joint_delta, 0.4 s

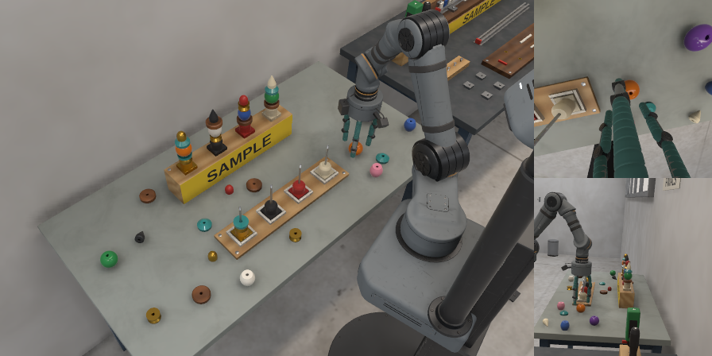R joints 67 -39 26 124 -8 36 -56, 391 -285 909, 0 1 -100, 31 -95 -1, 69. Torso joints 766. Base. Camera -16 763 2027, 38 -53 -76, -82 -58 0

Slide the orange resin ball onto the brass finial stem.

R500501500500493497507500 B500500500
